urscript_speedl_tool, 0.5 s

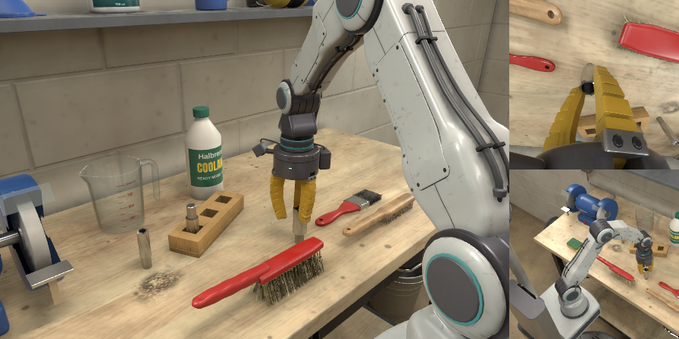R 78 411 721, 0 100 0, -35 0 -94, 31. Camera 480, 0 40 92, 100 1 0

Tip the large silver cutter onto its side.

speedl(in_tool([-0.066, 0.037, 0.011, 0.00, 0.00, 0.00]), a=5)
rq_move(248)
